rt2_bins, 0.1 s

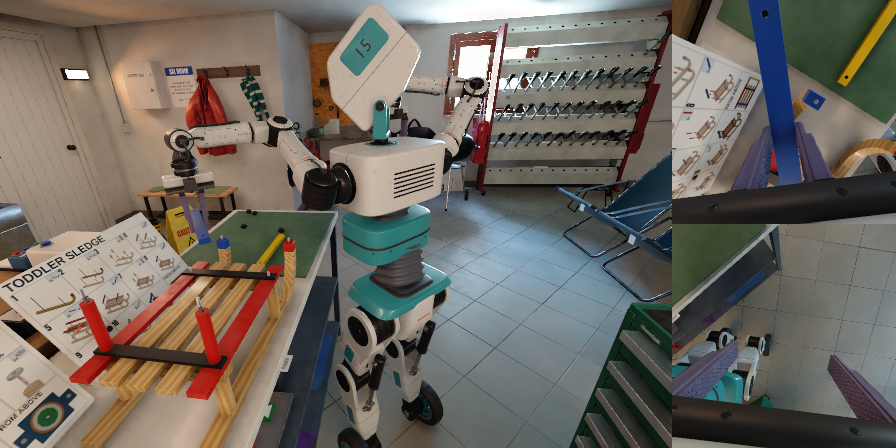R 320 -300 366, 0 0 -100, 0 -100 0, 128. L 336 505 237, 1 0 -100, -11 -99 0, 31. Base. Camera -613 659 602, 75 -53 -40, -59 -81 -4

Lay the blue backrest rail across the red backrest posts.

0 128 128 128 128 128 128 0 109 134 137 127 127 139 255 128 128 128
